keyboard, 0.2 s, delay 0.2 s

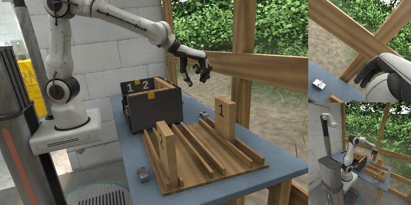R 182 217 900, 15 99 4, 96 -15 23, 44, tips 21 34 176, 34 99 178, 9 99 178, -14 57 94, -31 56 85. Base. Camera 475, -4 32 95, 99 11 0

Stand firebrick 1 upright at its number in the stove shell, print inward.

> d25 f4 s49
